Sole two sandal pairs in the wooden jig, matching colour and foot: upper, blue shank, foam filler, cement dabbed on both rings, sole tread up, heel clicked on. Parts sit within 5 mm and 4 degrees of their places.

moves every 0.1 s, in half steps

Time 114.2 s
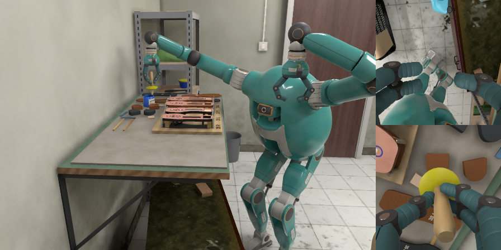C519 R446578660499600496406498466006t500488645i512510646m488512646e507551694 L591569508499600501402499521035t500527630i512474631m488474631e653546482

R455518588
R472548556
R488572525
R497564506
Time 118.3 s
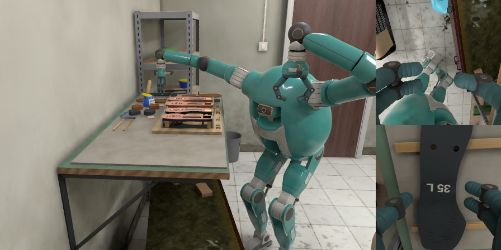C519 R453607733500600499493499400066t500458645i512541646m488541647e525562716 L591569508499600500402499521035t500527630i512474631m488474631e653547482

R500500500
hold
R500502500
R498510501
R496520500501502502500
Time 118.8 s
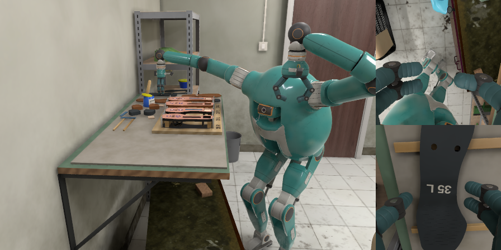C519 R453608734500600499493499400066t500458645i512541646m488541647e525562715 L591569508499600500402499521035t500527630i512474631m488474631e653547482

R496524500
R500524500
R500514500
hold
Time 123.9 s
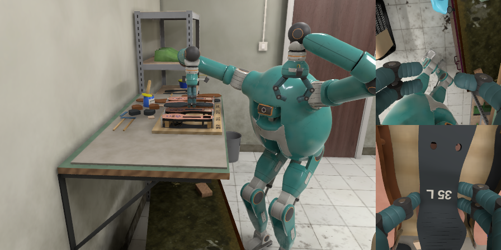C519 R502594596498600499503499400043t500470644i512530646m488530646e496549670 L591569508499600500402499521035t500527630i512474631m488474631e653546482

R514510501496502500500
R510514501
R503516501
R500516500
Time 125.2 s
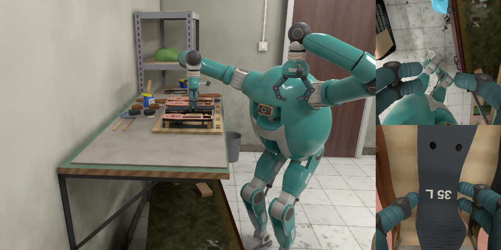C519 R504598596498600497502497400048t500467645i512532646m488532647e496550672 L591569508499600500402499521035t500527630i512474631m488474631e653546482

R495472503500502500500t500497500i500504500m500504500e505486502
R472462511500510500500t500492500i500509500m500508500e507490508
R447462520500520500500i500507500
R426476527500526500500
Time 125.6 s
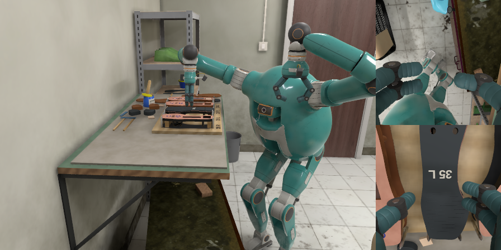C519 R498591598498600497495497400062t500460645i512539646m488539647e498548674 L591569508499600501402499521035t500527630i512474631m488474631e653547482

R413490533502530499500
R407498535502532499500
R409498534502532499500i500500501
R409498534500532500500
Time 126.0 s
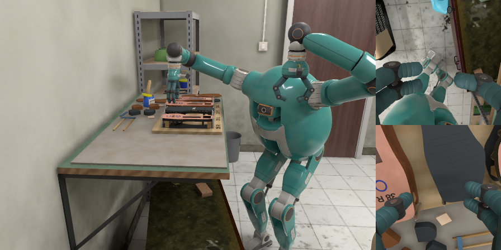C519 R479590605499600498472498404065t500458645i512541646m488541647e498550677 L591569508499600500402499521035t500527630i512474631m488474631e653547482

R409500534500534500500
R409506534500534500500e497502495
R411516533502532499500e496500489
R411524533503530501500
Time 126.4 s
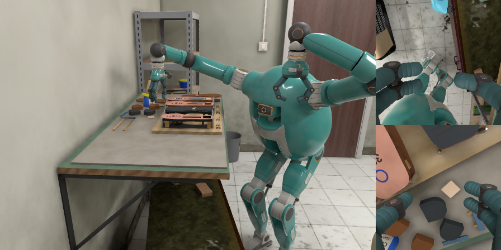C519 R459591613500600499448499414065t500458645i512540647m488541647e497551676 L591569508499600500402499521035t500527630i512474631m488474631e653546482

R412528532501530502500
R412530532500530500500
R414532531500530500500
R416532530503530501500
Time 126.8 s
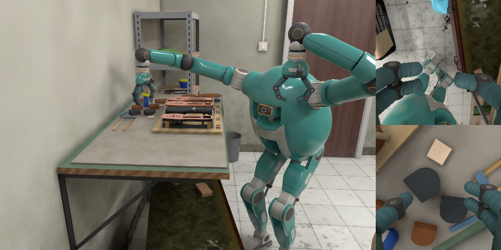C519 R440598620501600499430500428065t500458645i512540647m488541647e494554669 L591569508499600500402499521035t500527630i512474631m488474631e653546482

R424530528503528501500
R443524522501520502500
R466518512501512502500
R484510504501506502500
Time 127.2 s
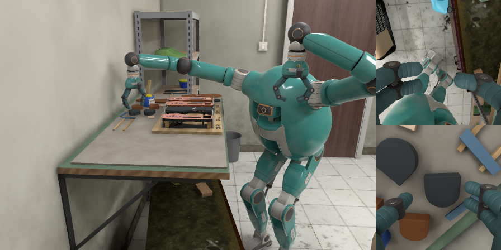C519 R427603624501600500420501440065t500458645i512540647m488541647e492557660 L591569508499600500402499521035t500527630i512474631m488474631e653546482

hold
hold
R500498500
R500500500
R499508498
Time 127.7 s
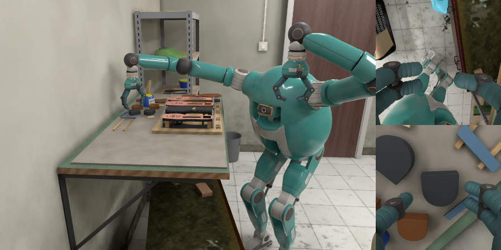C519 R427604625500600500419500441065t500458645i512540647m488541647e492558660 L591569508499600500402499521035t500527630i512474631m488474631e653546482

R498518496
R500524496498500501500
R501526497
R500524500
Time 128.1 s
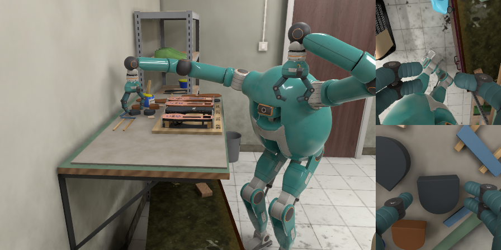C519 R426608624500600500419499441065t500458645i512540647m488541647e491560661 L591569508499600501402499521035t500527630i512474631m488474631e653546482

R498518501
R498510501
R500504500
hold
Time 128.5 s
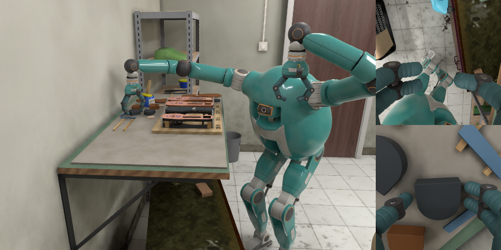C519 R426611624500600499419499441065t500458645i512540647m488541647e491561661 L591569508499600500402499521035t500527630i512474631m488474631e653546482

hold
R500502500t500504501i500496500m500496500
R498502501501502497500t500505501i500495500m500495500
Rt500505500m500495500
R500500500500500500500t500505500i500495500m500495500
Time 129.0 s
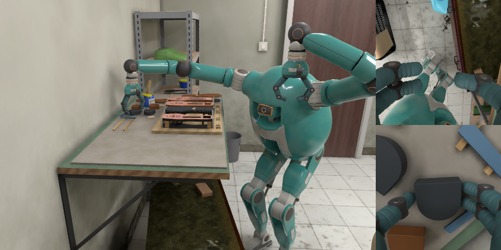C519 R426611624501600500419501442057t500463646i512536647m488537647e491561660 L591569508499600500402499521035t500527630i512474631m488474631e653546482

Rt500505500i500495500m500495500
Rt500505500i500495500m500495500
Rt500501500i500499500m500499500
Rt500513497i500490498m500491498
Rt500525492i500481495m500482495
Rt500533487i500474492m500475493
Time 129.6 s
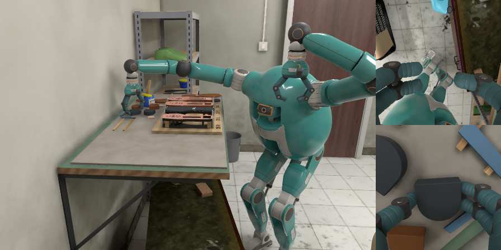C519 R426611624500600500419500441048t500468645i512533647m488533646e491561661 L591569508499600500402499521035t500527630i512474631m488474631e653546482

R500490500t500532488
R502476499500498500500t500532488i500473492m500474493
R509456495500490500500
R518444495500480500500e506468503
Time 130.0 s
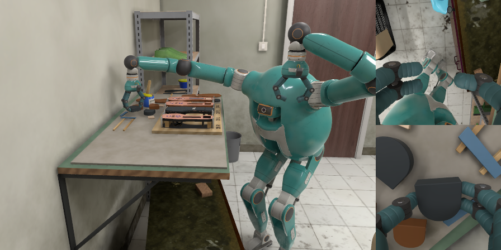C519 R427605623500600500422500437047t500468645i512533646m488532646e492559660 L591569508499600500402499521035t500527630i512474631m488474631e653546482

R531450490500464500500
R542464486500448500500
R549476485500440500500
R550482484502440499500
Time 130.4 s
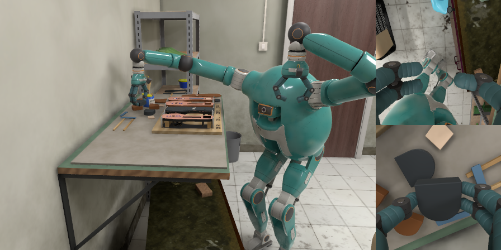C519 R437597621500600500452500412047t500468645i512533646m488532646e494554666 L591569508499600501402499521035t500527630i512474631m488474631e653546482

R550484484501440497500
R550484482499438498500
R550484484499438498500
R550484484500440500500e508488519
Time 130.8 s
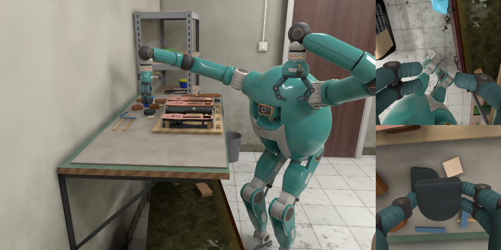C519 R448594617500600500497500400047t500468645i512533646m488532646e495553672 L591569508499600501402499521035t500527630i512474631m488474631e653546482

R550484482500440500500
R550482482499440498500
R550484484501440497500
R550484484502438499500
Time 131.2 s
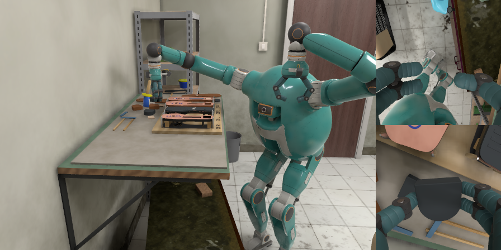C519 R459590613500600501541501409047t500468645i512533646m488532646e497552675 L591569508499600501402499521035t500527630i512474631m488474631e653546482

R550484484500438500500
R550486484499440498500
R550492484500440500500e506490506
R551496481500438500500
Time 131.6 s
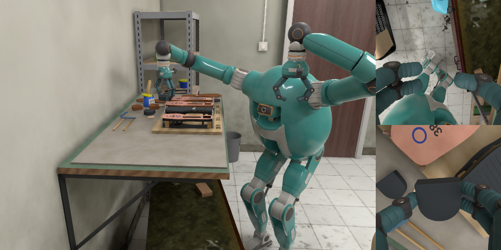C519 R470588610499600501578501437047t500468645i512533646m488532646e498551676 L591569508499600501402499521035t500527630i512474631m488474631e653546482

R551498481499438498500
R550500482501438497500
R550500484500438500500
R550500484500438500500
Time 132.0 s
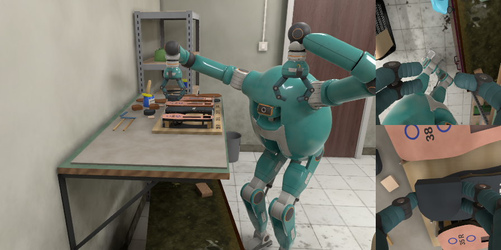C519 R481588606499600500598501480047t500468645i512533646m488532646e498550676 L591569508499600501402499521035t500527630i512474631m488474631e653546482

R550500484500440500500
R551500481500438500500
R551500481500438500500e499494489
R550500484501438497500e499492489
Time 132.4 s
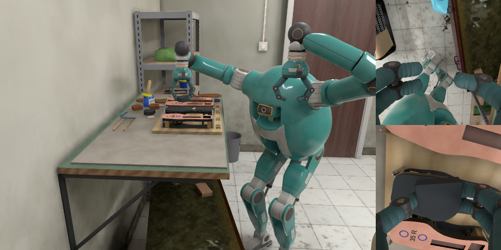C519 R492588602499600500596501527047t500468645i512533646m488532646e497550675 L591569508499600501402499521035t500527630i512474631m488474631e653546482

R550498484501438497500
R550500482500440500500
R550502482500440500500
R550500484499438498500
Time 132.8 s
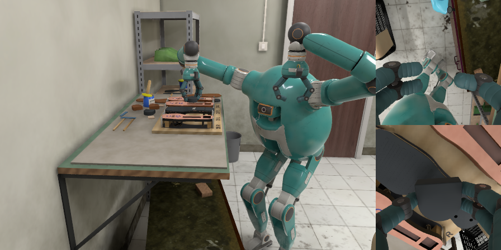C519 R503588599499600500574500567047t500468645i512533646m488532646e496550671 L591569508499600500402499521035t500527630i512474631m488474631e653546482

R552500483499438498500
R552500483500438500500e496496475
R550500482500438500500e496494472
R548500483500440500500e496496468
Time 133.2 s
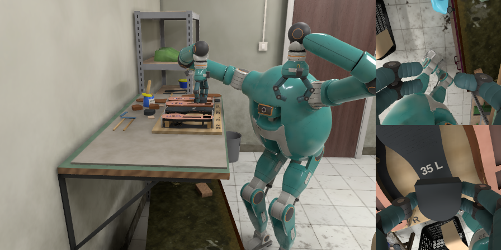C519 R515588595499600500535500594047t500468645i512533646m488532646e495549666 L591569508499600500402499521035t500527630i512474631m488474631e653546482

R544506485500448500500
R535514490500458500500
R519520494499476498500
R510522497499490498500
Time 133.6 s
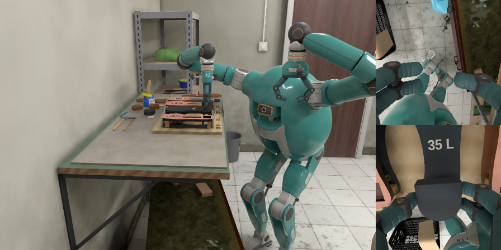C519 R521591593500600499510501600047t500468645i512533646m488532646e494551661 L591569508499600500402499521035t500527630i512474631m488474631e653546482

hold
R500504500
R500500500500500500500
hold
R500500500
R499504503502502499500
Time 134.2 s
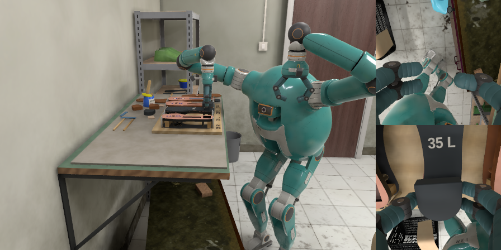C519 R521592593500600499509501600048t500468645i512533646m488533646e494551661 L591569508499600500402499521035t500527630i512474631m488474631e653546482

R500508504
R502510504
R501510502
R500510500
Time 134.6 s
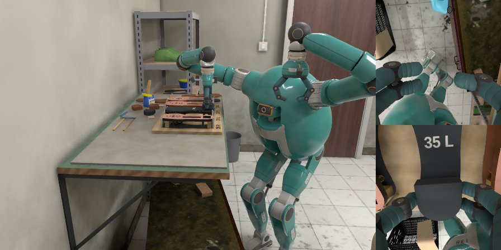C519 R521594594500600500510500600048t500468645i512533646m488533646e493552661 L591569508499600500402499521035t500527630i512474631m488474631e653546482

R500510500
R500512500
R500508500
R500500500
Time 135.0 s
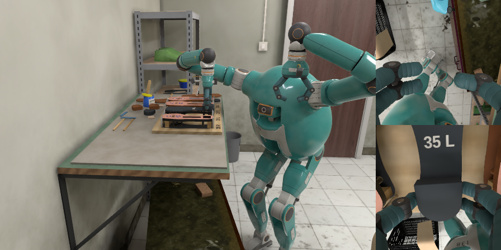C519 R521596594500600500510500600048t500468645i512533646m488533646e493553661 L591569508499600500402499521035t500527630i512474631m488474631e653546482

hold
hold
R500500500
hold
hold
